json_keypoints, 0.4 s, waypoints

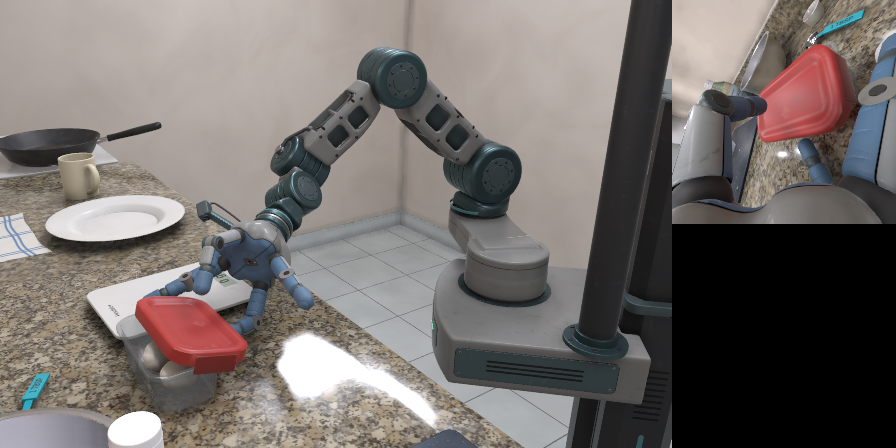R 446 342 71, 14 95 -27, -26 -23 -94, 62, tips 0 -41 157, 124 0 138, 0 40 157, -124 0 138. Camera 161 985 452, 18 -92 -36, -98 -20 0
{"arm": {"points": [429.6, 227.2, 103.9, 456.7, 350.9, 109.8, 435.8, 332.2, 33.1], "thumb": [0.0, -40.5, 157.2], "index": [124.1, 0.0, 138.1], "middle": [0.0, 40.2, 157.3], "ring": [-123.7, 0.0, 138.4]}}

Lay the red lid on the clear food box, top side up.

{"arm": {"points": [427.5, 231.3, 122.6, 452.1, 355.6, 127.2, 432.6, 335.2, 50.1], "thumb": [0.0, -40.6, 157.2], "index": [124.2, 0.0, 138.3], "middle": [0.0, 40.3, 157.7], "ring": [-123.2, 0.0, 138.6]}}
